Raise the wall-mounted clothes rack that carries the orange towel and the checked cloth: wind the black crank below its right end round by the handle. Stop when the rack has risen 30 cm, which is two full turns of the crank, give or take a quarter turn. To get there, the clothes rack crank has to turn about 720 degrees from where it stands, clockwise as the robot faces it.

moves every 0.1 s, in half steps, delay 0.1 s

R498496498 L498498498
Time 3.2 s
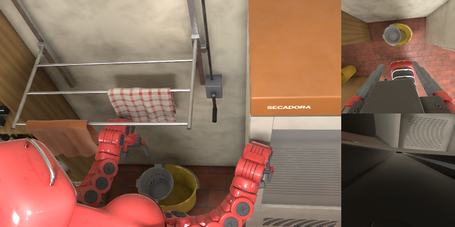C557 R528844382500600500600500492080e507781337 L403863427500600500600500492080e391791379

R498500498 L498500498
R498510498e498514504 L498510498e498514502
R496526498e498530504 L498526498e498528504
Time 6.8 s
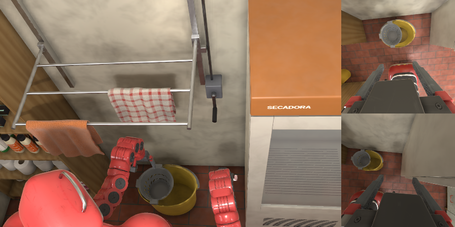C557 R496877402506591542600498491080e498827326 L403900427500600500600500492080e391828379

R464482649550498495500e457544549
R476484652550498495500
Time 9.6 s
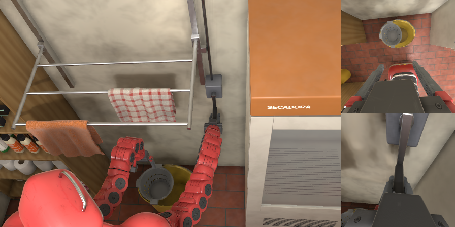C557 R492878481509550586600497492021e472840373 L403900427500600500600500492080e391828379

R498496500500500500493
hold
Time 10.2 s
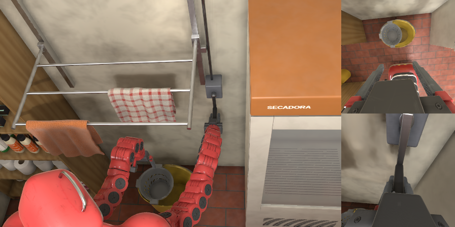C557 R492878481509550586600497492022e472840374 L403900427500600500600500492080e391828379

R476496502502500508500
R450492505502500516504
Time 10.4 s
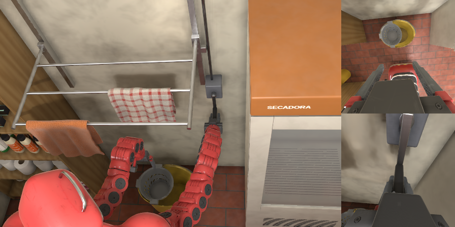C557 R492878481508550586600497492021e472840374 L403900427500600500600500492080e391828379

R416482507502500528500 L500500502
R388470510505500536500
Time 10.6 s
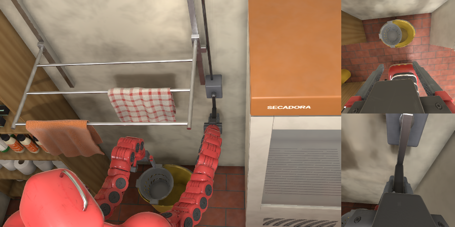C557 R490878481506550586600502491021e472840373 L403901427500600500600500492080e391828379

R378448512505500540500
R384426512505500540500 L494496496
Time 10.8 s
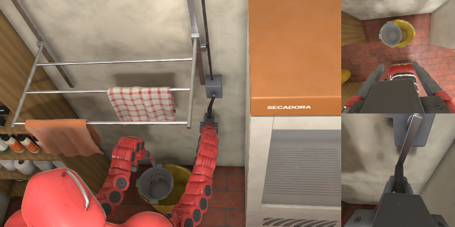C557 R482876481501549587599513492021e471841372 L404900427500600500600500492080e391828379

R398408509503500536500 L494498498
R420392509502500530500 L498498498
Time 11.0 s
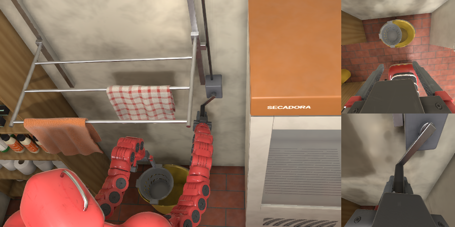C557 R474872482496549587597524492021e469840372 L403900427500600500600500492080e391828379

R444376507502500522500
R466368506502500516500e510434522 L498496496e496498506
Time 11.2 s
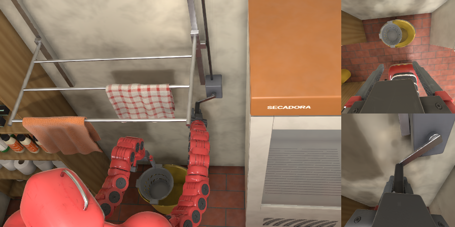C557 R468864482492548588594532492021e469838372 L403900427500600500600500492080e391828379

R492362504e520424522 Le498502506
R516364502500500500500
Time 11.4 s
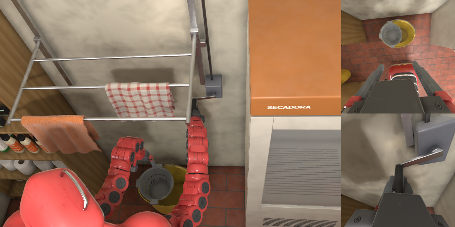C557 R466855483489547588593536492021e470835373 L403900427500600500600500492080e391828379

R540366499500500492500
R562372497500500484500 L500496496
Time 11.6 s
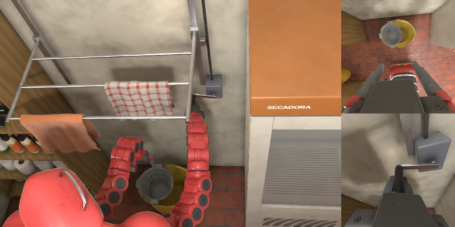C557 R467846483489547588593536492021e472829374 L403900427500600500600500492080e391828379

R584384495500500476500
R602398491500502468500
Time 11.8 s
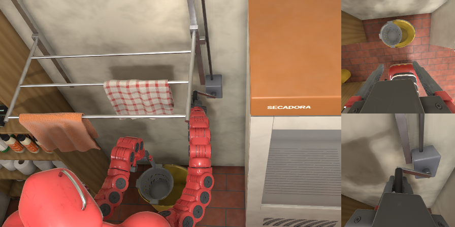C557 R471838483490548587594533492022e474824375 L403900427500600500600500492080e391828379

R616418488499500462500
R628442486497502458500
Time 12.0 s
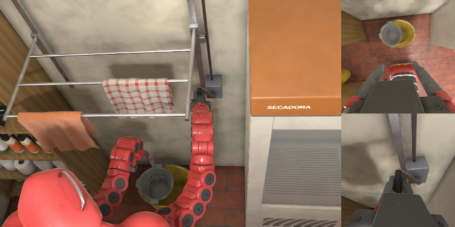C557 R478830482494549587597525492021e477818376 L402900427500600500600500492080e391828379

R636466486497502452500
R636494486499502452500 L504498498
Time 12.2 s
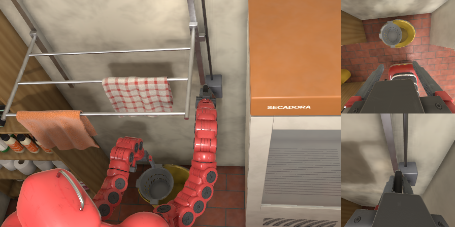C557 R486826482500551586599514492021e479814377 L402900427500600500600500492080e391828379

R632524484499500452500
R626552484497502452500
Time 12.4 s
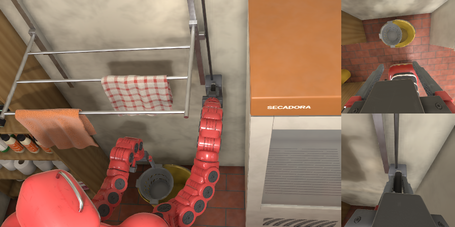C557 R493825481504550586600505493021e481812378 L402900427500600500600500492080e391828379

R612580486495502454500 L500498500
R596598487493504458500 L500498500
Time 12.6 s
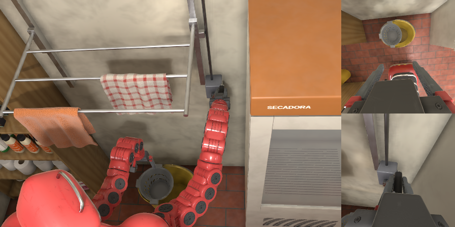C557 R504829480511549587599491493022e483814377 L403900427500600500600500492080e391828379

R574614489493502464500
R558628489494502472500
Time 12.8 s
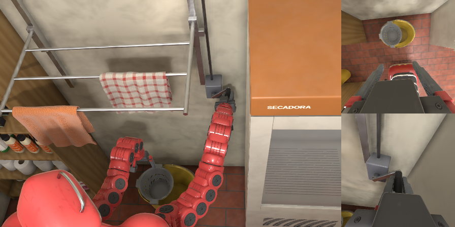C557 R510835480517547587598480492022e484817376 L403900427500600500600500492080e391828379

R536636489494502482500
R512638492 L502500500
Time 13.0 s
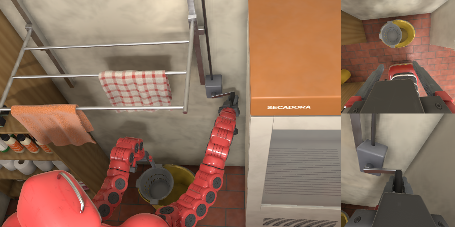C557 R515845480520547586596473492022e483822376 L403900427500600500600500492080e391828379

R488634494498502498500
R464628495498500508500
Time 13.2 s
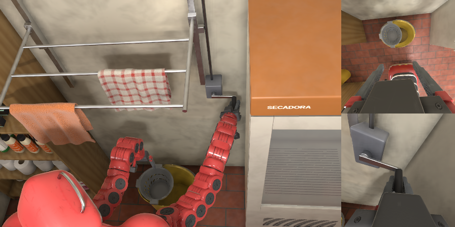C557 R516855480522547586595470492021e482827375 L403900427500600500600500492080e391828379

R440616497500500516500
R420604499500500524500
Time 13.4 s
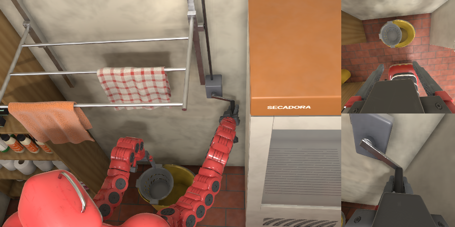C557 R513863480521547586596472492021e480832375 L403900427500600500600500492080e391828379

R400588501500500530500
R384568502501500536500
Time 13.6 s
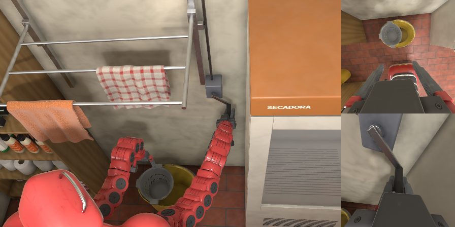C557 R508871480518548586597479492021e478836375 L403900427500600500600500492080e391828379

R372544504503500540500 L498496498
R366520506503500544500
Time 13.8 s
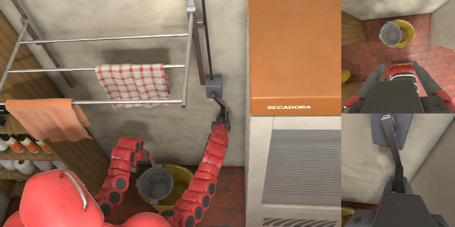C557 R502875481514549586599485492021e475838374 L403900427500600500600500492080e391828379

R364492508505500546500
R366468508505500546500e466496500
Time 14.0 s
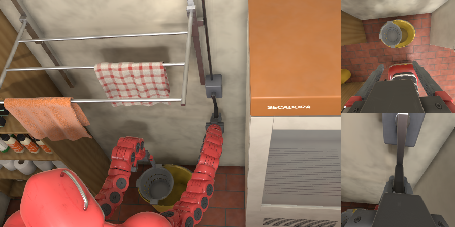C557 R491878481507550586600500492021e473840374 L403900427500600500600500492080e391828379

R374444508505500544500
R384422508505500540500
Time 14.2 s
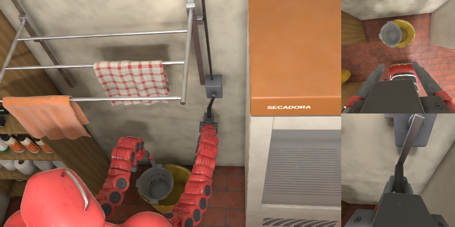C557 R482876482501550587599513492021e470841373 L403900427500600500600500492080e392828379

R402404507504500534500
R422388507504500530500
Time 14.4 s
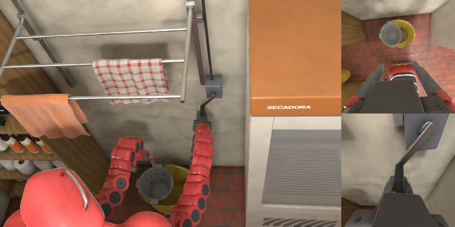C557 R474872482495549587597524492021e469840372 L403900427500600500600500492080e392828379

R444374507502500522500
R468368504502500516500
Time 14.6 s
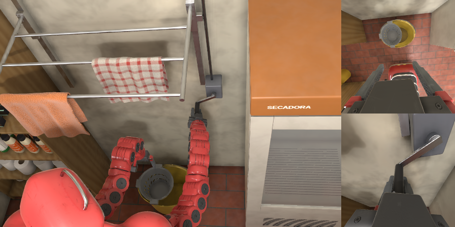C557 R468864482492547588594532492021e469838372 L403900427500600500600500492080e392828379

R494362502
R518364502500500500500
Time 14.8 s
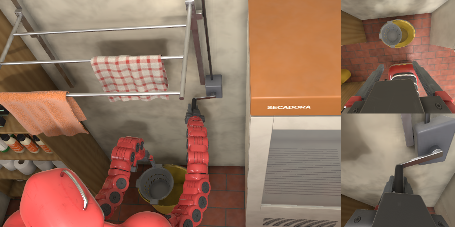C557 R466855483489547588593536492022e470834373 L403900427500600500600500492080e391828379

R544366499500500490500
R564374497500500482500
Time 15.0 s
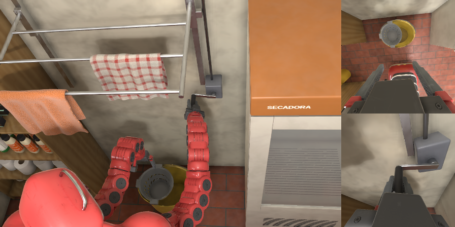C557 R467848483489547588593537492021e472830374 L403900427500600500600500492080e391828379

R586386493500500474500 L498498496
R602400491498500468500
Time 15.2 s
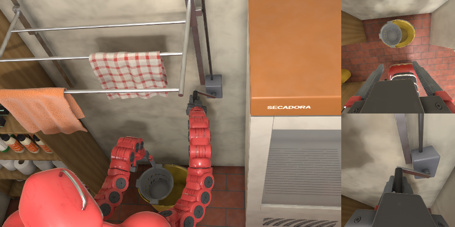C557 R472837483491548587594532492021e474824375 L403900427500600500600500492080e391828379

R614422488497500462500
R628442486499502460500
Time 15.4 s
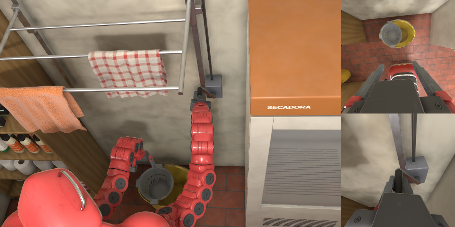C557 R478831482495550587597524492021e477818377 L402900427500600500600500492080e391828379

R636466486501502454500 L502496498
R634496484501500452500
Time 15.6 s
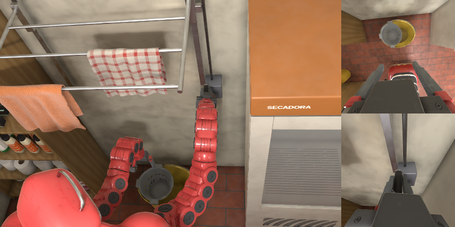C557 R487826482500551586599513492021e479814378 L402900427500600500600500492080e391828379

R630524484499500452500
R624552484497502452500
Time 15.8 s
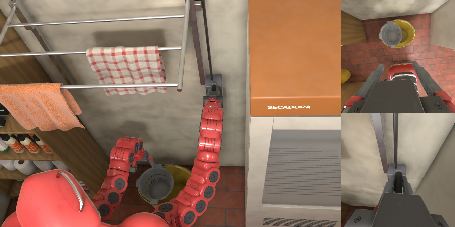C557 R493825481504550587600505492022e482813378 L402900427500600500600500492080e391828379

R608578486495502456500
R592596487495502460500
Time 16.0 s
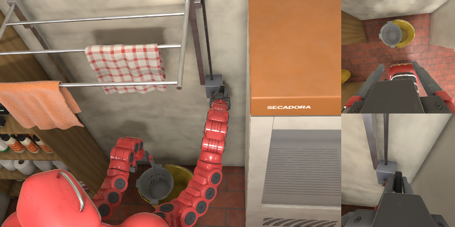C557 R504829480512549586599490492021e483814377 L403900427500600500600500492080e391828379

R574614487494502466500
R556628487494502472500
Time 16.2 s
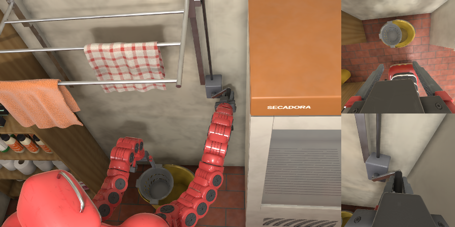C557 R510835480517547587598479492021e484818376 L403900427500600500600500492080e391828379

R534636490
R512640490
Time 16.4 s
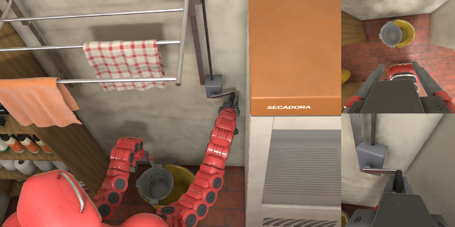C557 R515845480520547586596473492021e484823376 L403900427500600500600500492080e391828379

R486636492496502498500 L502498500
R462628495498502508500
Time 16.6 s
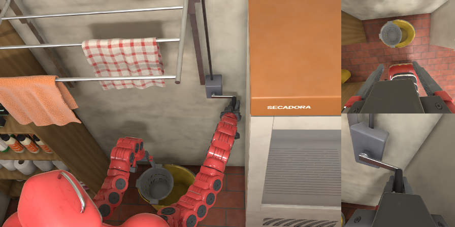C557 R516852480522546586595471492021e482828375 L403900427500600500600500492080e391828379

R438614497498500516500
R418602499500500524500
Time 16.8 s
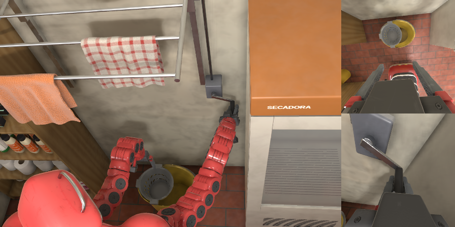C557 R513864480521547586596472492021e480832375 L403900427500600500600500492080e391828379

R398586499500500530500 L498498498
R386568502500500534500
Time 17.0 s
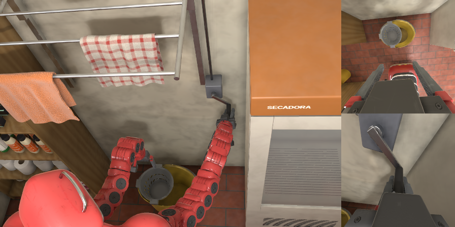C557 R509869480518548586597477492021e478836375 L403900427500600500600500492080e391828379

R394542502502500534500
R408518501502500528500
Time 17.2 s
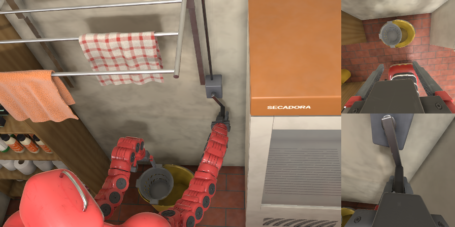C557 R502875481514549586599485492021e475839374 L403900427500600500600500492080e391828379

R436506501502500518500
hold
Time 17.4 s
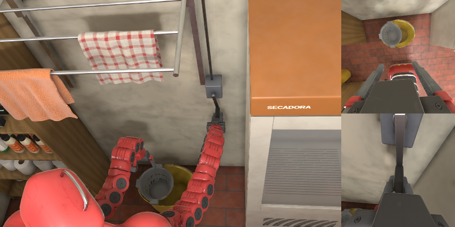C557 R494878481509550586600496492021e473840374 L403900427500600500600500492080e392828379

hold
hold
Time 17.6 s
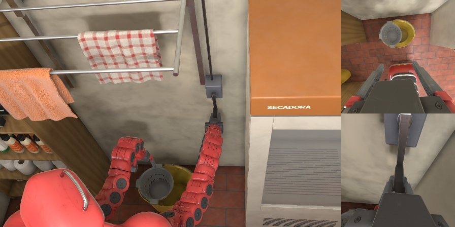C557 R492878481508550586600499492022e472841374 L403900427500600500600500492080e392828379

hold
R486496496
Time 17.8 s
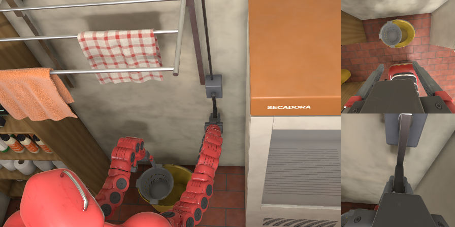C557 R492878481508550586600499492022e472841374 L403900427500600500600500492080e392828379

hold
hold
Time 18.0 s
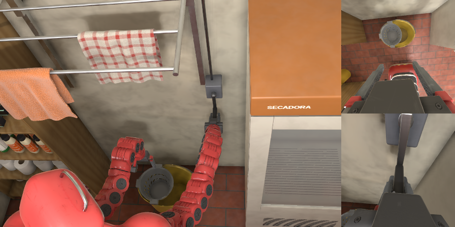C557 R492878481507550586600499492022e472841374 L403900427500600500600500492080e392828379

R490496494500500498540 L496498498
R494496494500500498540
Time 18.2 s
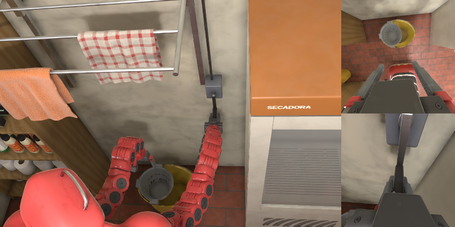C557 R491878481508550586600499492022e472841373 L403900427500600500600500492080e391828379

R498496490500502500540
R508498486500502498540
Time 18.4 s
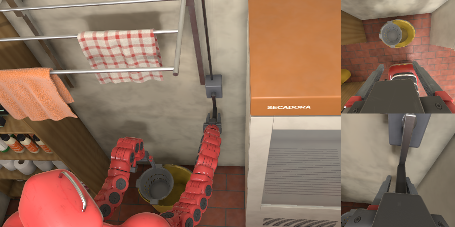C557 R490878481507550586600499492044e472841374 L403900427500600500600500492080e391828379

R506498468500502500528e512504470 L500498500
R501498442e521514442 Le496500508
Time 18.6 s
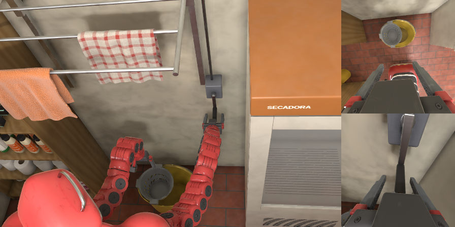C557 R491878480508550586600499492066e472841373 L403900427500600500600500492080e391828379

R493496406e537522403
R490496380
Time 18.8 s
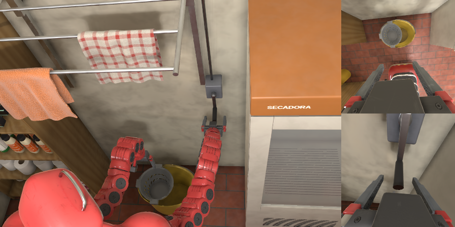C557 R491878477508550586600499491079e473842369 L403900427500600500600500492080e391828379

R484498370
R484500378 L500498498
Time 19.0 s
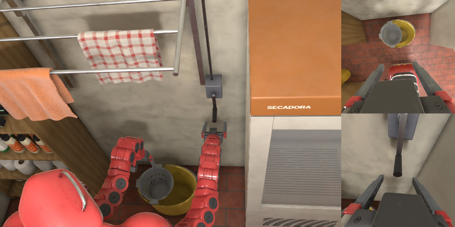C557 R491877466510550586599498490079e477844360 L403900427500600500600500492080e391828379

R485502414
R489502450
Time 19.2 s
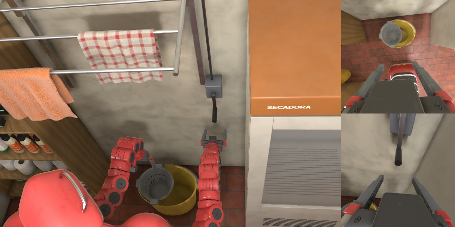C557 R490877456510550586599498490079e481846349 L403900427500600500600500492080e391828379

hold
L498498498
